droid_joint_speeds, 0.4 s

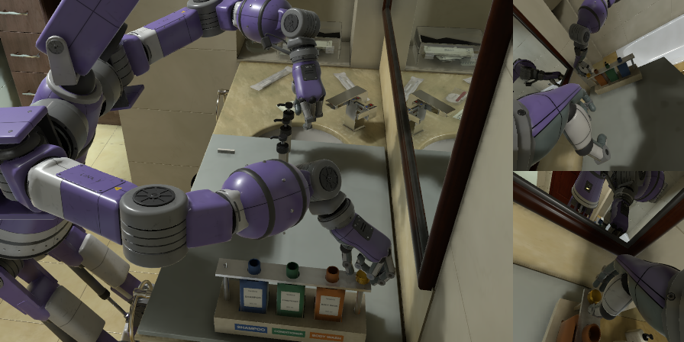R joints 125 32 -105 81 62 -66 73, 668 -156 181, 0 -1 -100, 97 -26 0, 32, tips 13 22 124, 24 69 126, 6 68 125, -10 42 57. L joints 130 60 -92 95 118 -68 -37, 519 204 276, 0 0 -100, -35 94 1, 32, tips 16 -15 109, 16 -79 109, 6 -44 74, -10 -40 66. Torso joints 411. Base. Camera 570 -843 921, -12 79 -60, 99 15 0

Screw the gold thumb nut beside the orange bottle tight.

[-0.19, 0.24, 0.28, -0.27, 1.01, 0.68, -2.46, 0.64, 0.000, 0.004, 0.000, 0.000, 0.000, 0.000, 0.000, 0.000, 0.000, 0.000, -0.004, 0.012, 0.00, 0.00, 0.00, 0.00, 0.00, 0.00, 0.00, 0.66, 0.000, 0.000, 0.000, 0.000, 0.000, 0.000, 0.000, 0.000, 0.000, 0.000, 0.000, 0.000, 0.002, 0.000, 0.000, 0.000]
